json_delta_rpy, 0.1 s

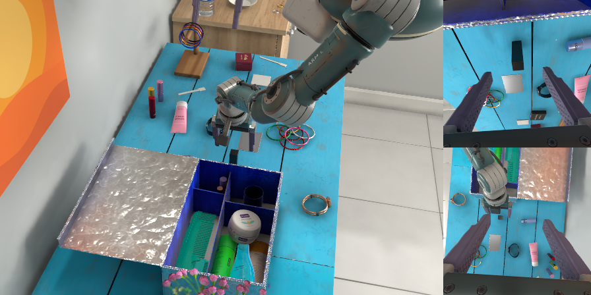R 344 -24 441, 1 42 -91, 100 0 1, 80. L 279 3 113, -1 -35 -94, 100 -1 -1, 77. Camera 134 1084 1041, 12 -75 -65, -98 -19 4

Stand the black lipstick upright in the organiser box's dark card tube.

{"right": {"position": {"x": 0.0, "y": -13.2, "z": 0.1}}, "left": {"position": {"x": 0.0, "y": -3.1, "z": -9.5}, "rotation": {"roll": 0.1, "pitch": -0.1, "yaw": -0.3}, "grip": 0.94}}
